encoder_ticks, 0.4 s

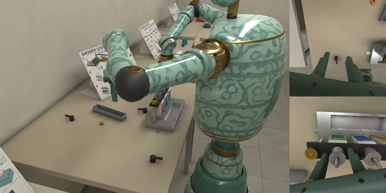R joints 112 26 -123 119 -108 71 -141, 377 -106 155, 0 1 -100, -48 87 0, 46. L joints 99 78 -85 128 136 -119 -89, 350 338 270, 0 0 -100, 1 -100 0, 39. Torso joints 376. Base. Camera -217 1070 730, 47 -76 -45, -85 -52 0
3319,2347,650,3397,815,2858,444,46,3176,2934,1077,3506,3597,699,1038,39,376,0,0,2048

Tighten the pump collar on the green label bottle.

3331,2338,635,3396,828,2842,267,0,3176,2935,1077,3506,3597,699,1038,39,376,0,0,2048
